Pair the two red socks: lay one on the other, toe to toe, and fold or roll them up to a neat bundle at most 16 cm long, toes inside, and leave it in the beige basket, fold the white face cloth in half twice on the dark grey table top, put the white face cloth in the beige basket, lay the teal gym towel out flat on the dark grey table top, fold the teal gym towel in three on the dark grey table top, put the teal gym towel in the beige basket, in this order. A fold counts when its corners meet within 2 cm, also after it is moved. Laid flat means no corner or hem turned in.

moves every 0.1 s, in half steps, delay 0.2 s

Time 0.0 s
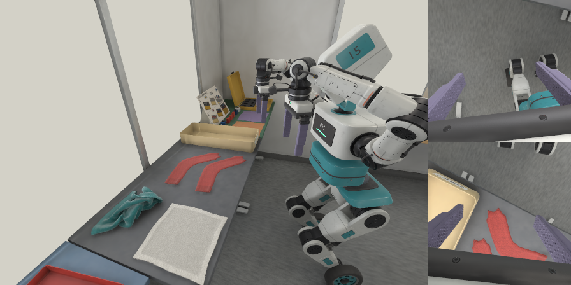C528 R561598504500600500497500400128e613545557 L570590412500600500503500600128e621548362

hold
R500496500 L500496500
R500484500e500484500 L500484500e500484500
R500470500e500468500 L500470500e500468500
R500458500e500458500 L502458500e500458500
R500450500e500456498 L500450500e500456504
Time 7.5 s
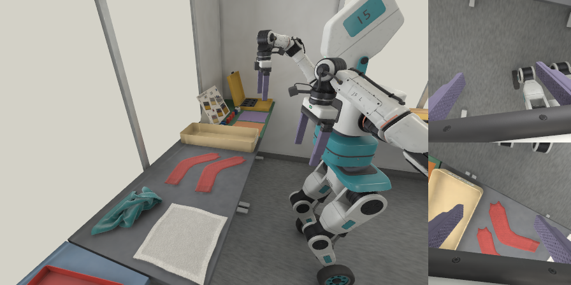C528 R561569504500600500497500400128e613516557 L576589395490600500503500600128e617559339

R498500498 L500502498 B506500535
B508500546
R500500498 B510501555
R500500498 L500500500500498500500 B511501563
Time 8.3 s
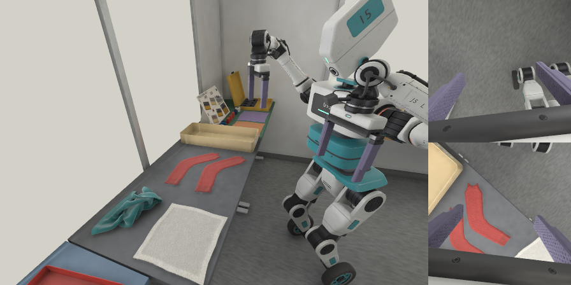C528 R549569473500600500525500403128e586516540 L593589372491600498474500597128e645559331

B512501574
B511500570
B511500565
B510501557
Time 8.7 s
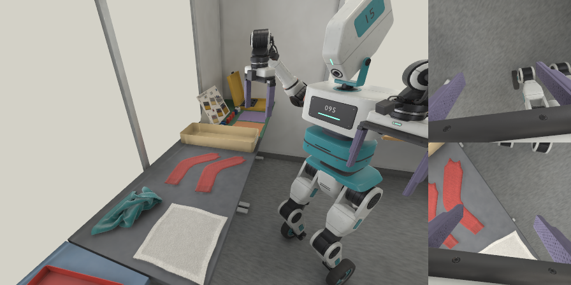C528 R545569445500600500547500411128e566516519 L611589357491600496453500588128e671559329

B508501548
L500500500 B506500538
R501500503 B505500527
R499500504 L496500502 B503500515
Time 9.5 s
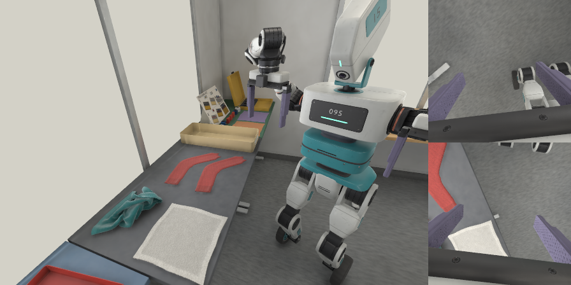C528 R547569421500600500564500423128e550516495 L629589348492600494437500577128e697559333

B544500501
R497502498 L498502499 B552500501
B559500501
B563500501
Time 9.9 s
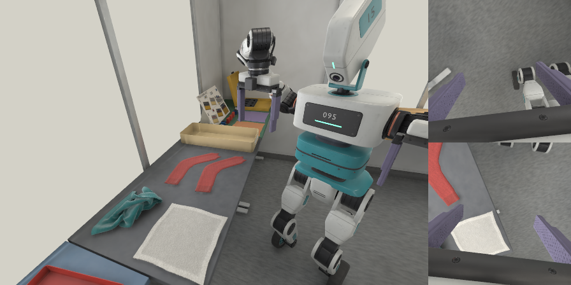C528 R534569411500600500564500423128e540516486 L617589338492600494437500577128e687559325

B564500501
B564500500
B561500500
B556500501
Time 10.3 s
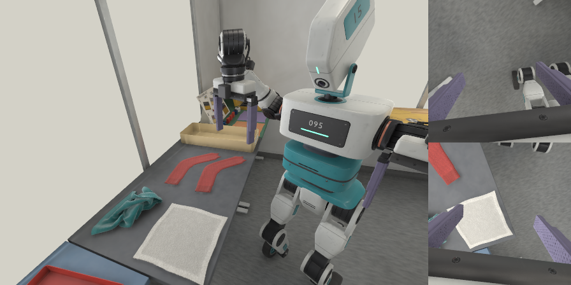C528 R513569393500600500564500423128e519516469 L595589320492600494436500577128e666559308

B548500501
B539500500
B529500500
B518500500
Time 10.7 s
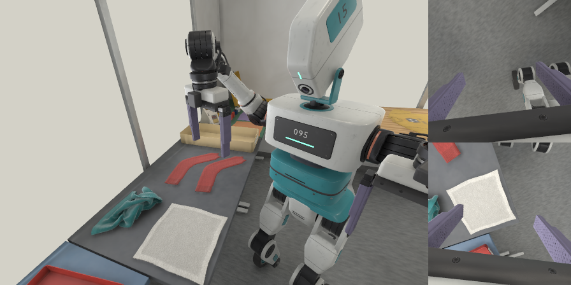C528 R495569378500600500564500423128e500516453 L577589305493600494436500577128e647559292

hold
B501500495
B501500486
B503500475
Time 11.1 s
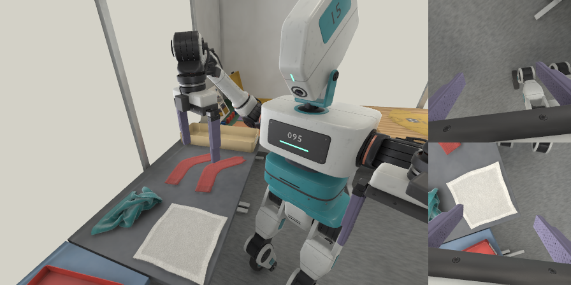C528 R490569374500600500564500423128e493516447 L572589301493600494437500577128e640559287

R496502499 L496500499 B505500466
R498500503 L497500501 B506500457
B507500449
B507499442
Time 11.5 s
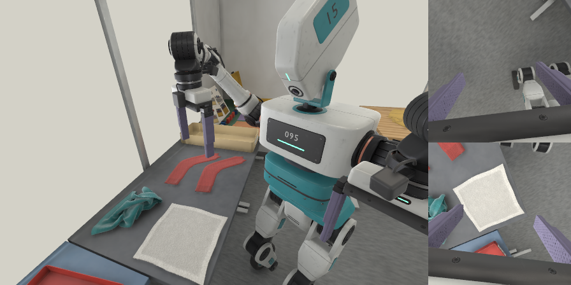C528 R486569382500600500557500418128e495516453 L562589302492600495443500582128e631559283

B508499435
B509499430
B509500426
L498500499 B509500423
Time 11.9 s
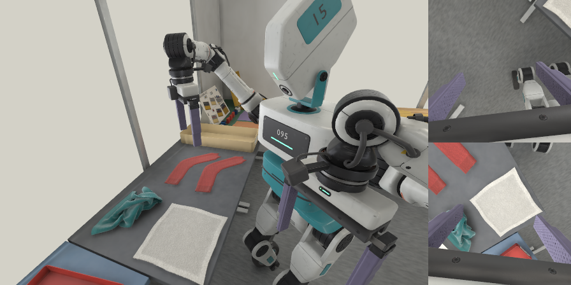C528 R478569403500600500539500408128e503516473 L535589309491600497462500592128e596559275

B510499421
R500500502 L500500502 B510499420
B510499420
B509499422
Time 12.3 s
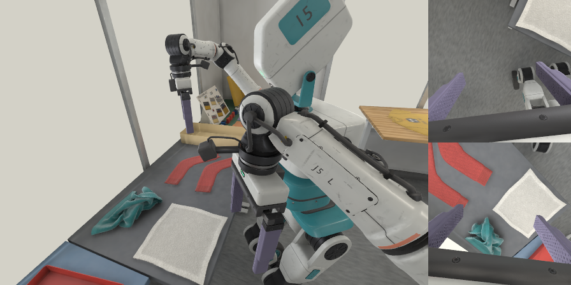C528 R475569425500600500518500402128e512516486 L511589321491600499482500598128e568559275

B509500425
B509500430
B508500435
B507499441
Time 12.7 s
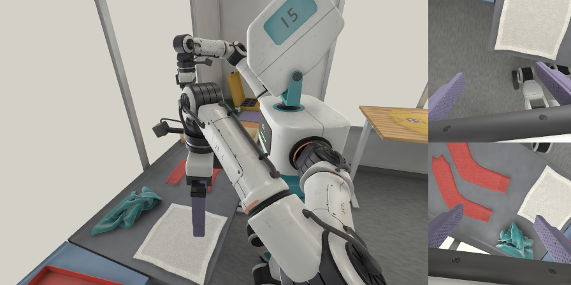C528 R477569450500600500495500400128e528516501 L488589341491600501506500600128e532559283

B506499448
B506500456
R499500498 L501500498 B505500464
R499500496 B503500473
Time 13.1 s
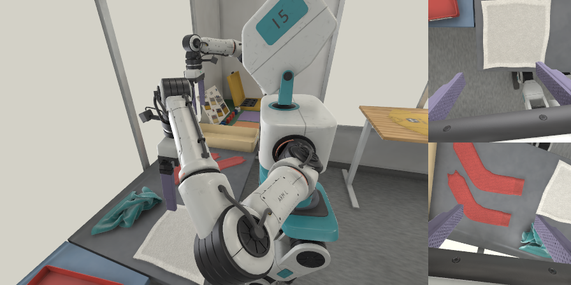C528 R483569468500600500478500403128e542516509 L475589358491600502523500597128e506559294

B502500483
L501498497
R499500498
hold
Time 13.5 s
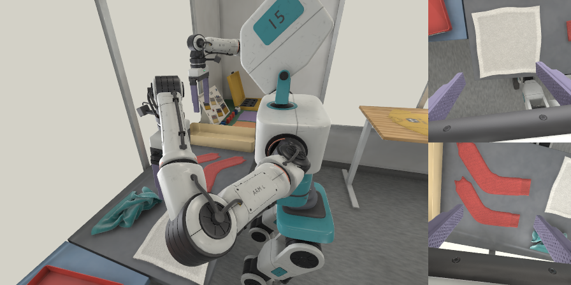C528 R485569475500600500471500404128e549516512 L470589366491600503530500595128e495559301

hold
hold
hold
hold
R503516512500506500496 L492512523500500500496e493490509
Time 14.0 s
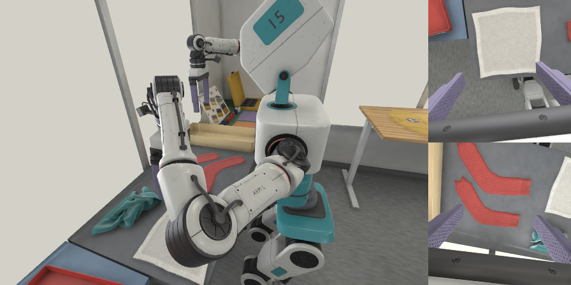C528 R485569474500600500471500404128e549516512 L470589365491600503530500596128e495559301

R506536526500514500487 L482526548500500500487e479486523
R508554538500522500500 L473538573e463484542
R509566546500526500488 L468546588501500502492e451494556
R511572549500528500500 L464550594e446500566
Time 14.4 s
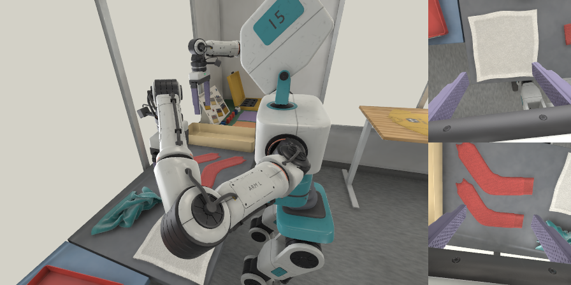C528 R486576479500600500462500408115e551518516 L466594375491600503530500596115e491556306

R511572551500528500492 L464552596501500502491e449498574
R511572551500528500500e516538545 L463554598
R513572551500530500491e510552554 L463554598503498501492
R511574549500530500500e511552549 L463552598
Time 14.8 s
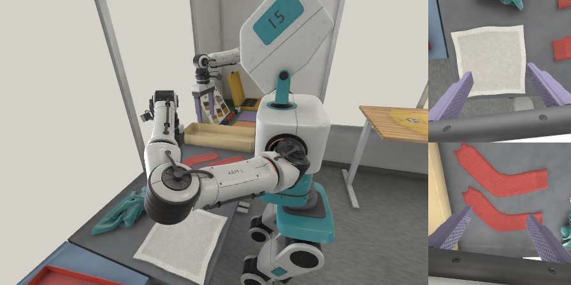C528 R488590489500600500445500416098e554521523 L460604393490600502529501596098e482556317

R511574549500528500492e514554546 L463552598501500504491
R511572551500528500500e516554541 L462552596
R511572551500528500491e516558541 L462552596503500501491
R513572549500528500500e516556537 L463552598503500501500
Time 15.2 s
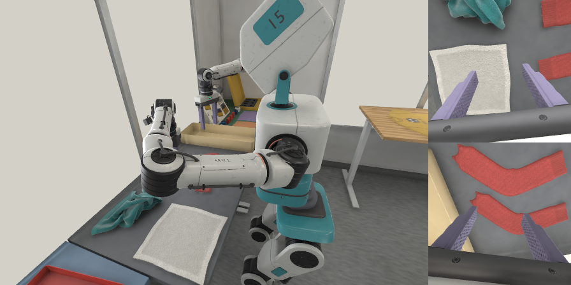C528 R491608501500600500426500433081e558536536 L451617416490599502529501596081e471559341

R513572549500528500492e519558533 L463552598501500504492
R511572551500528500500e519552527 L463552598
R511572551500530500491e520548522 L462552596503500501492
R511570549503528501500e520542518 L464552594
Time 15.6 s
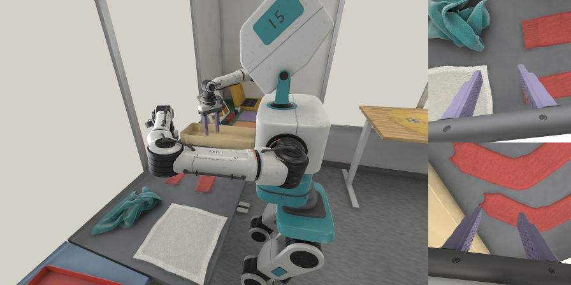C528 R494622511500600499415500448064e561545542 L444627435489599503529501596064e469562357

R511566545503526501497e519540516 L466548588501498504496
R509552535500520500500 L474536570
R506536526500514500500 L481526550
R503518512500508500500 L488514524
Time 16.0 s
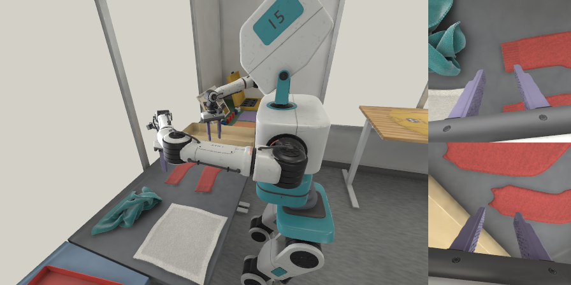C528 R496637521500600500406500466052e565555546 L437638455489599503528501596052e472569381

hold
hold
R500498500
R500504500 L500504500
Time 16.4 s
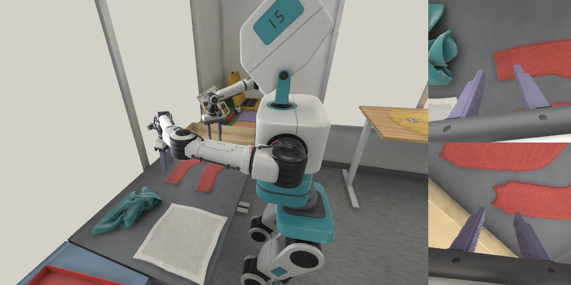C528 R497640523500600500404500471052e566558547 L435640459488599503528500596052e475572389

R500524496e497520503 L503524501502500499500
R502548493501500502500e498530505 L504548499
R501566491499500503500 L504564499502500499500
R499572487 L506572498504500499500
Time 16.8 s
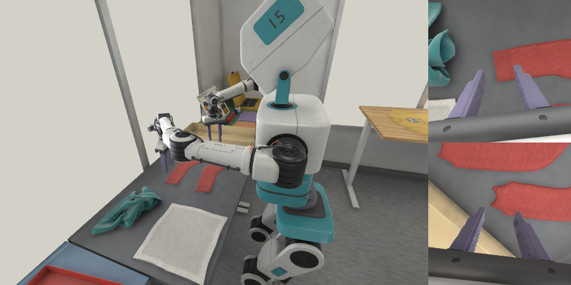C528 R497644523500600500404500471052e566559547 L435644459488599504528499596052e475573389

R501574487499498503500 L506572498
R501568491 L504566499
R500552496499500503500 L503552501
R500536500e496524501 L500538500
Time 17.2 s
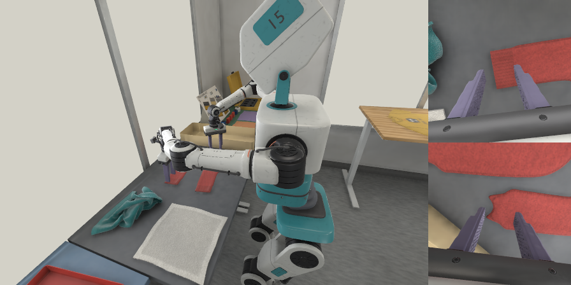C528 R497661520498600499405498470052e563566548 L436661459489599506528498596052e475583387

R500520500 L500520500
hold
hold
hold
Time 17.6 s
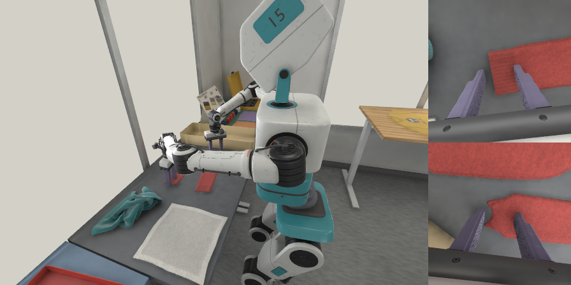C528 R497666520497600499405497470052e562569548 L436666459489599506528498596052e476585388

R496502500501500502474 L502502506502500499474
R490502497501500502461 L504502509504500499461
R488502496499500503500 L503502514504500499500
R485502495499500503460 L503502514504500499460
R485502495499500503460 L505502517
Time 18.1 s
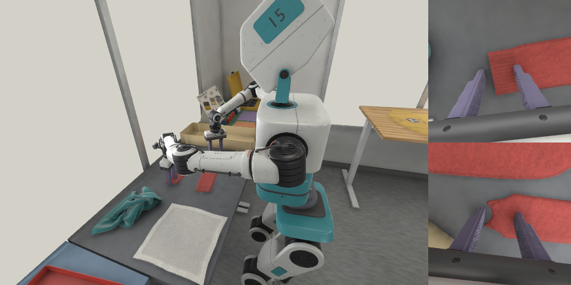C528 R496666520496600499405496470052e562569548 L437666460489599507528496596052e476586388

R488502496499500503490 L504502516503500501490
R488504496499500503495 L503502512503500501494
R486504497499500503500 L503502512504500499494
L500502506502500499494
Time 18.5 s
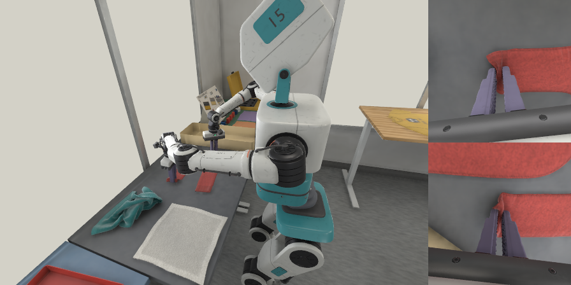C528 R493666519494600498405494470008e560570547 L438666463490599509528494596012e476586390

L499502503
L498502501500500500500
hold
hold
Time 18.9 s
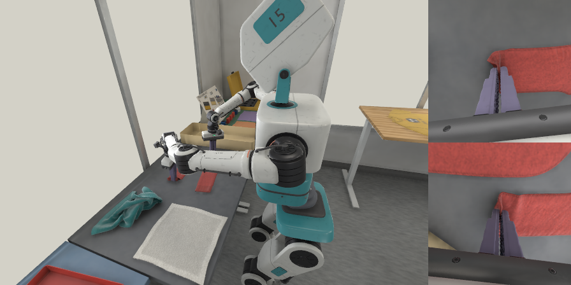C528 R491666518493600498405492471003e560570547 L438666464490599511528492596005e477586390

L500502500
R500504500500500500500
hold
R503504501
hold
R503500501 L500498500
R510478498 L509476494
R519450495499500498500 L518450491497498499500
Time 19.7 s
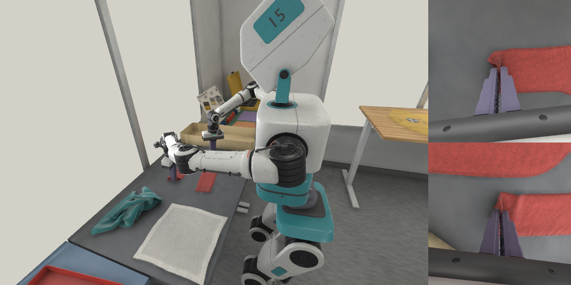C528 R491666518492600498405492471003e560570547 L438666465490599511528492596005e477586390

R532428488499498496500 L533430485497498497500e483456472
R544422485496498495500 L546426480497498497500e481450467
R557432480496496495500e550486506 L560434472496498495500
R568448476495496493500e552488506 L574448469495498493500
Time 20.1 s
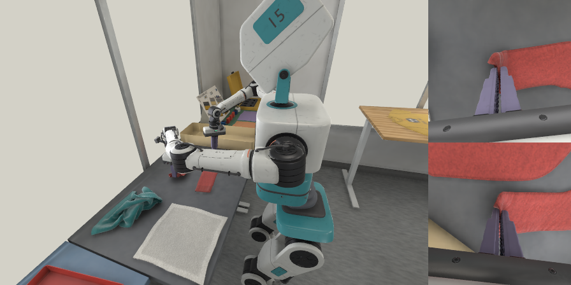C528 R495657517493600497405493470003e565567548 L442656463491599510527493596005e474581386

R576470475494496491500e553500505 L581468466493496494500
R580494473494496491500e555512504 L586492462493496492500
R578518474494496491500 L582516464493496492500
R572536474495496493500 L576538468493496494500
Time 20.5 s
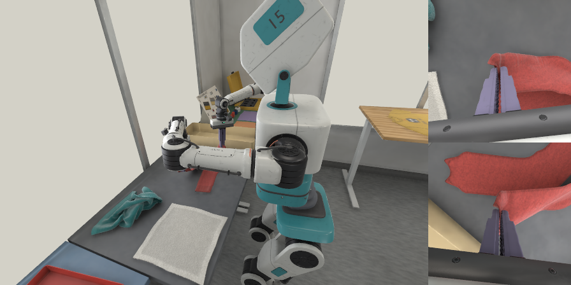C528 R509645512497600493405495468003e577566550 L457645456494600507525495597005e471573377

R560550479495496493500 L566552472493498494500
R551556482496496495500 L555558476495498493500
R540556487 L542558481
R529554491499498496500 L532554488497500497500
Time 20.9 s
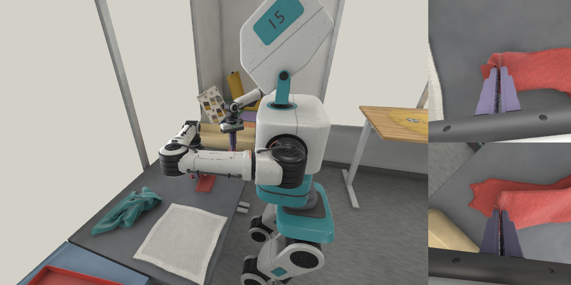C528 R525652507502599490406499465003e587571550 L474652449498600502522499597005e470576373

R513542495 L517544493
R502530499500500500531 L502532499499500498530
R504516505 L495518493
R513506506500500500540 L497506486500500500540
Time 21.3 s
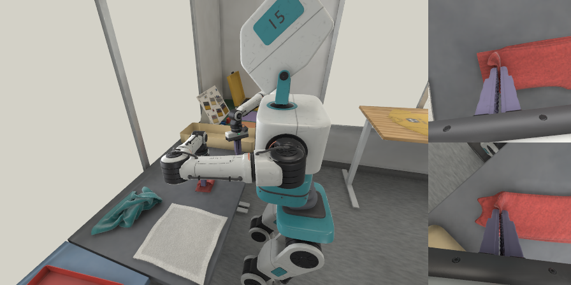C528 R531663504505599488407501463003e588574550 L481663446500600500522500598005e470582373

R517500506500500500540 L497502482500500500540
R517500506500500500540 L495500483500500500522
R516500507500500500532 L495500483
R516502507 L496502484e497490486
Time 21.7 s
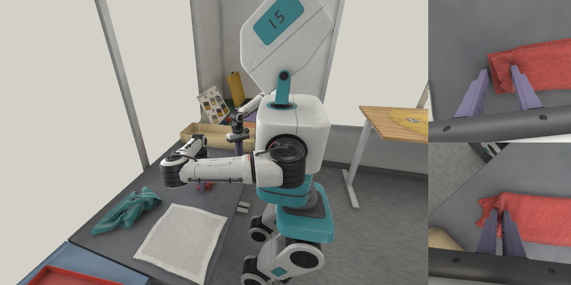C528 R534665505504599488407500464030e593575549 L480665443500600500522500598052e470584370

R510504505498500505500 L498504490506498500500e497498475
R503506503495500510500 L500506496510500498500e497506471
L499506498507500497500
R500502500
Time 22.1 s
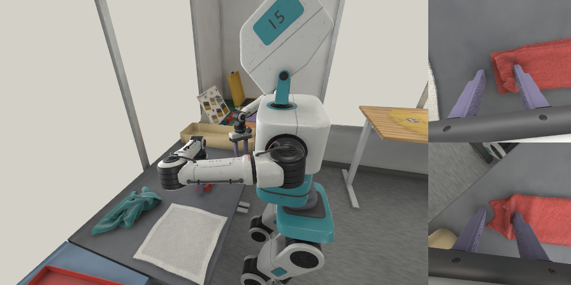C528 R536665507503599488407498464052e598576549 L479665441500600502521498598052e469583366

hold
hold
hold
hold
R495502498499500503474 L500502506502500499474
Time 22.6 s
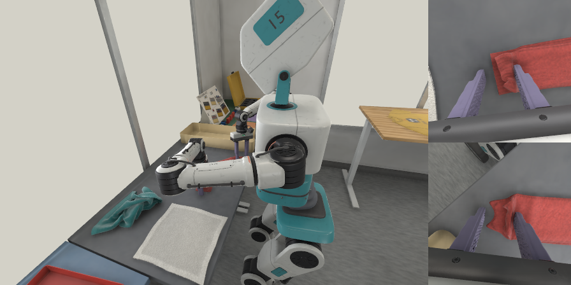C528 R536666507499599486407494464052e601577548 L479666441502600506521494598052e469584364

R490502495498500505461 L503502512504500500461
R485502495498500505500 L503502514506500500500
R485502495498500505460 L505502517506500498460
R488500496498502505475 L502502516506500498460
R490502495497502508500 L503502514506500500477
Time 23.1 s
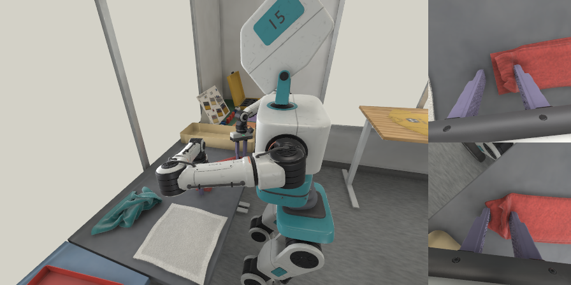C528 R534666506496599485407491464025e601577548 L480666442502600509521491597044e469584363

R487502494497500508500 L503504512506500500500
R488502496498500505500 L503502512506500498500
R490502497 L501502508504500499500
R495498498 L500502504
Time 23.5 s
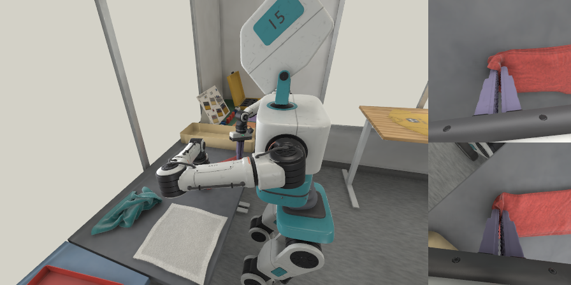C528 R532665505491598483407486465004e602577547 L481666445503599514521486597006e469585363

R488484496510500492500 L500492504504500499500
R480468493519498484500 L500484506506500498500
R475462491523498482500 L500480504506500500500
R479466491522500485500 L501480502504500500500
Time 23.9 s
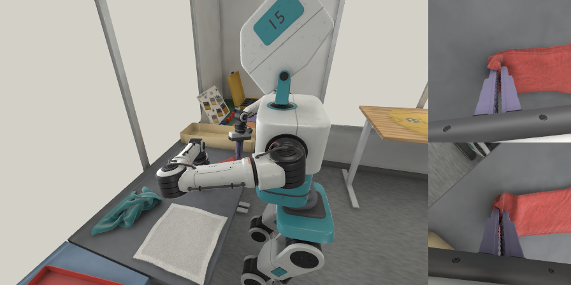C528 R530664504493599486407488465004e598576548 L481665447504599516521484596005e469586362

R488480496513500490500 L501488502
R496494500503500497500 L501496502502500499500
L501500502
hold
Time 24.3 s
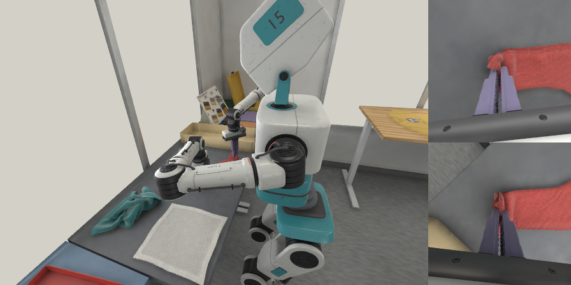C528 R526657502504600501407504464004e578571550 L481661447504598519521481596005e469585361

R497498497500498500500
R482486488497492503500 L500502500505502496500
R465474477494484507500 L500502500508502493500
R450472466492478512500 L500500500510500492500
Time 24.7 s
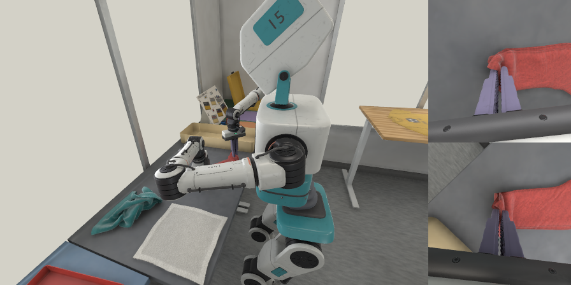C528 R525657502504600500407503463004e578571550 L481661447504598520520480596005e469585360

R436478458489474515500 L500500500510500492500
R432486453489474517500 L500502500510500494500
R435494448489474517500 L500500500511500496500
R435504444489474517500 L500500500507500497500
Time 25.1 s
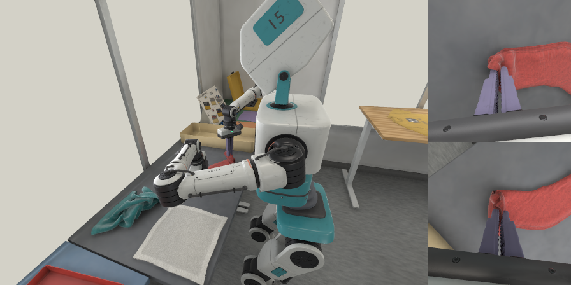C528 R515652496496600494414494450004e571568549 L481661447510596526520473594005e469587356

R439514442491474516500e446500487 L500500500506500498500
R444526445492478514500e439502481 L498500501504500499500
R449532447494482511500 L500500500504500499500
R460534458495488509500
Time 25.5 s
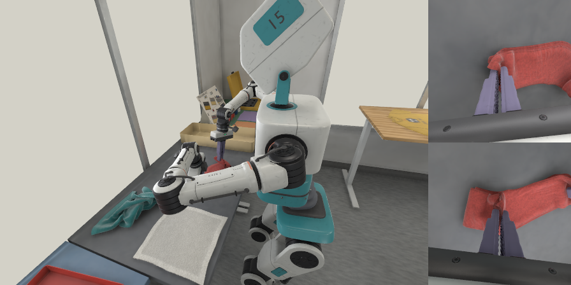C528 R501652483487598485427480435004e559568547 L481662447512594531519467592005e470589352

R471528469498492505521
R482514481499496503500
R490500491499500503540
R493494494498500501540 L500500500
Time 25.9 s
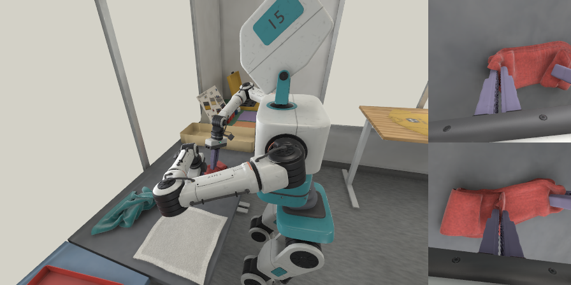C528 R492659474483597481435474428004e548571543 L481662447513594533519465592005e470589351

R496490495500500500538 L501498502
R506472504499500503500 L505484513496506495500
R519450516497500503505 L511468528491510493500
R535434534 L518454547489516494500
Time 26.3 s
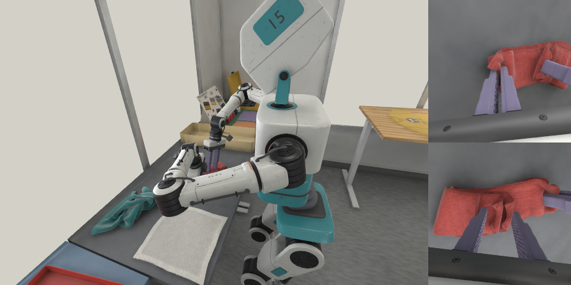C528 R490658472482596480435473428050e548570543 L481661448513594532519466592005e470589353

R549432548498500501509 L523450560492520497500e499466586
R557442559498500501500 L527452569496522501500
R563454568498500501512 L530460570500522506500
R564462571 L531472567503522507500
